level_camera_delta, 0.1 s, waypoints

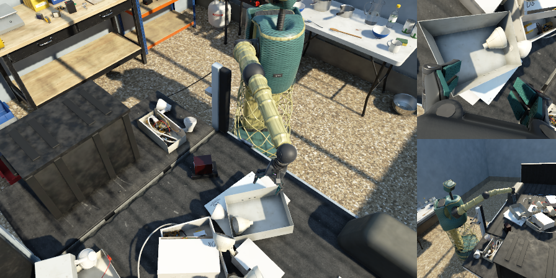R 259 1319 837, -26 96 -8, -88 -21 43, 103. Camera 1597, -1 76 65, 100 1 0

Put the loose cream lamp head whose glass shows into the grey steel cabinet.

R500498500501500500501
